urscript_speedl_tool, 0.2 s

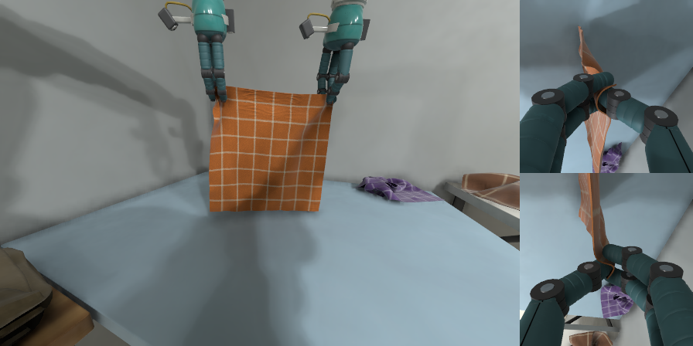R 157 -65 420, -1 96 27, -9 -27 96, 0, tips 0 -2 145, 12 5 147, -12 3 147. L -89 -68 397, -1 96 27, -9 -27 96, 0, tips 0 -3 143, 12 -2 146, -12 -5 147. Base. Head -5 15. Camera 187, 0 26 97, 100 0 0

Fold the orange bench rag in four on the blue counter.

speedl(in_tool([-0.003, -0.046, 0.066, -0.04, -0.01, 0.00]), a=5) # right
rq_move(255) # right
set_thumb([0.000, 0.000, 0.000]) # right
set_index([0.000, 0.000, 0.000]) # right
set_middle([0.000, 0.000, 0.000]) # right
speedl(in_tool([-0.001, -0.031, 0.080, -0.04, 0.01, -0.01]), a=5) # left
rq_move(255) # left
set_thumb([0.000, 0.000, 0.000]) # left
set_index([0.000, 0.000, 0.000]) # left
set_middle([0.000, 0.000, 0.000]) # left
set_base([0.000, 0.000, 0.00])
set_head([0.00, 0.00])
